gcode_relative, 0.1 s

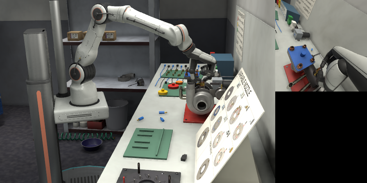R 637 -324 988, 6 1 -100, 99 15 6, 3, tips 25 49 154, 25 83 157, 9 63 92, -14 60 82, -31 59 74. Base. Camera 27 -1835 1450, 17 94 -30, 98 -19 -3

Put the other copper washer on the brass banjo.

G91 G1 X0.0 Y0.0 Z0.0 A0.0 B0.0 C0.0 S0.4
